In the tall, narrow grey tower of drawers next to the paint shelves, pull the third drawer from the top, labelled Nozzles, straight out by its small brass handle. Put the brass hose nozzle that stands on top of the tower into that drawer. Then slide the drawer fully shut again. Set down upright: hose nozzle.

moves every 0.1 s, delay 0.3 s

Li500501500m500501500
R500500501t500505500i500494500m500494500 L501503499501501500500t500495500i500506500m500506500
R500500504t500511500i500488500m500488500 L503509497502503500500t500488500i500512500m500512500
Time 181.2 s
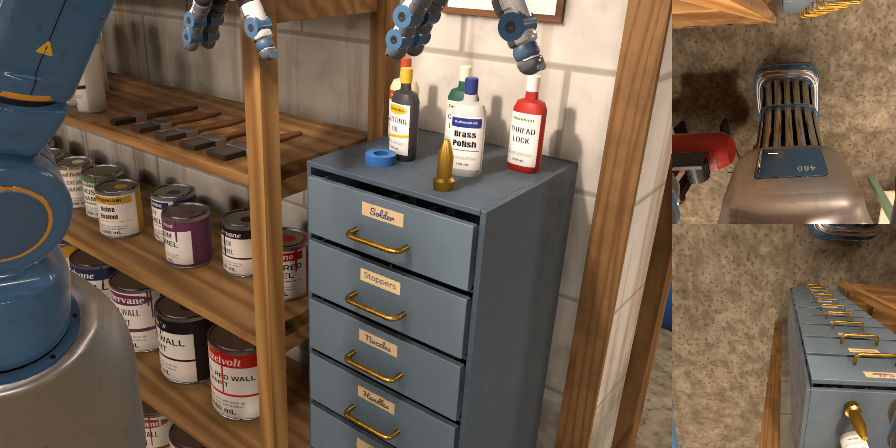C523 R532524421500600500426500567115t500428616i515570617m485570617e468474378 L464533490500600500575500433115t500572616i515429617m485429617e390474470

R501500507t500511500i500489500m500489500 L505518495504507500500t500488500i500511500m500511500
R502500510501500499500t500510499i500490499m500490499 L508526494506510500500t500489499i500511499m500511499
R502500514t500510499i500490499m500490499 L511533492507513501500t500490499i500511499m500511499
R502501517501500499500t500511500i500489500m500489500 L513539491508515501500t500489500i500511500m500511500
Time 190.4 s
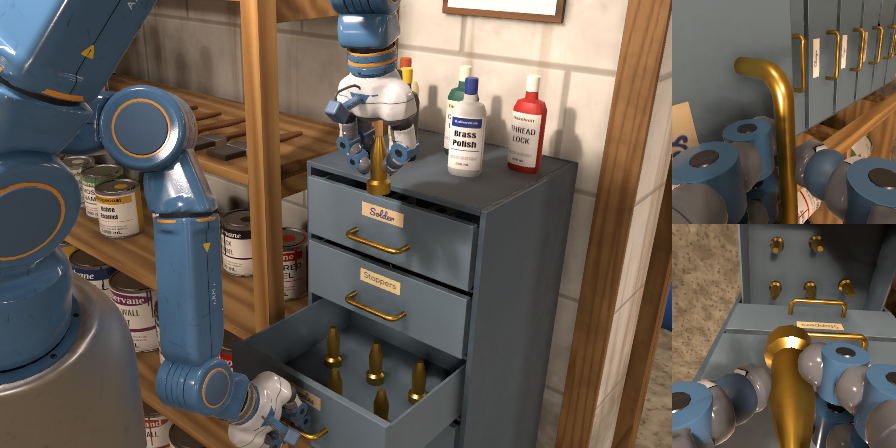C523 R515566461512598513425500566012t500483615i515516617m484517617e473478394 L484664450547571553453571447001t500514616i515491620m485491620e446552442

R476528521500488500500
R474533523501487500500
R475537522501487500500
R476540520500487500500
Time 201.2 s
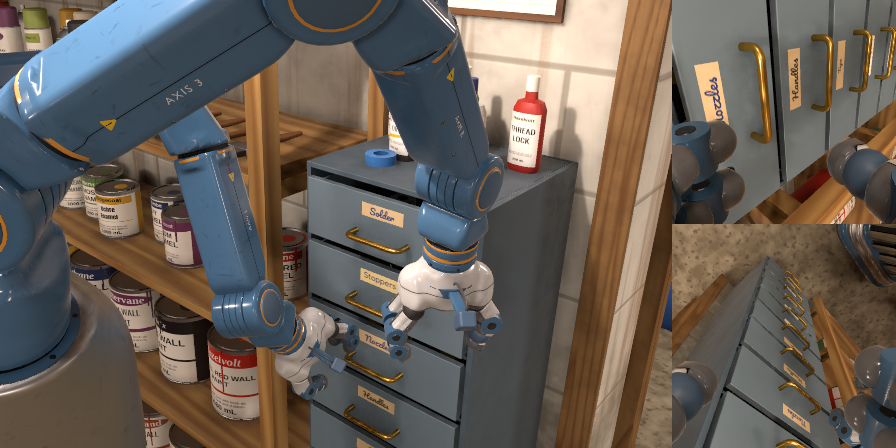C523 R532611425499599517400500494069t500453616i515545617m485545618e497502374 L498648467547571553453571447045t500534616i515467617m485467617e445539453

hold
hold
hold
hold
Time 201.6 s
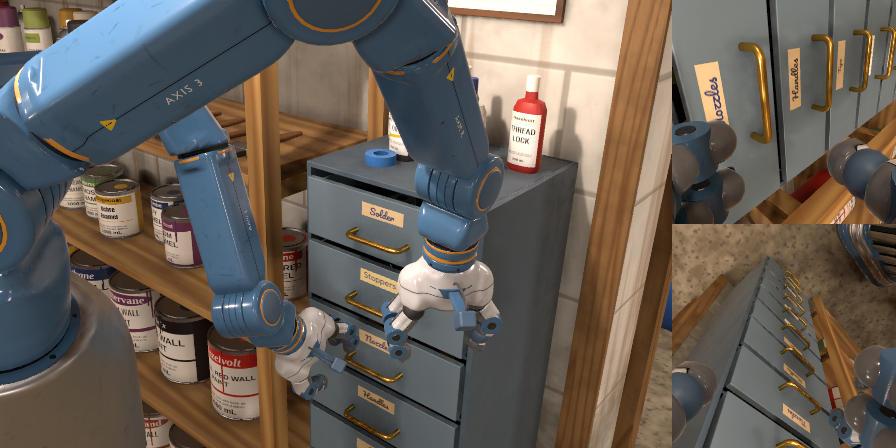C523 R532611425499599517400500494069t500453616i515545617m485545618e497502374 L498648467547571553453571447045t500534616i515467617m485467617e445539453

hold
hold
hold
hold
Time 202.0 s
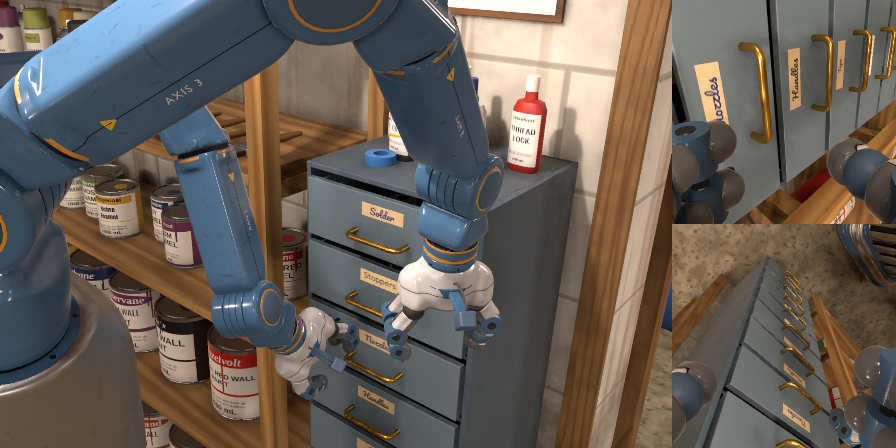C523 R532611425499599517400500494069t500453616i515545617m485545618e497502374 L498648467547571553453571447045t500534616i515467617m485467617e445539453

done
